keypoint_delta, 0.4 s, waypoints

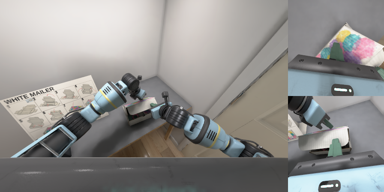R 51 459 352, -39 56 73, 88 0 48, 0. L -26 506 447, 20 94 28, 82 -1 -57, 0. Base. Head 0 47. Camera 619, 0 73 68, 100 0 0

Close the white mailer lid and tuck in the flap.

R500527500486480505493480511 L496503496497500502496500501 B500500500
